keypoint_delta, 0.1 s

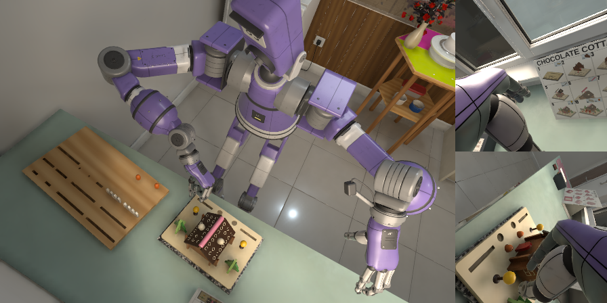R 31 937 444, -19 89 -40, 90 0 -44, 10, tips 15 29 125, 15 65 126, 6 43 74, -10 40 66. L 386 661 177, 0 100 0, -3 0 100, 96, tips 15 12 123, 21 -106 124, 4 -106 125, -13 -107 122. Base. Camera 1057, 12 82 56, 99 -14 0

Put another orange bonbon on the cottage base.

R456512513509507516500507517t500500500i499500500m500500500r500500500 L500500500500500500500500500
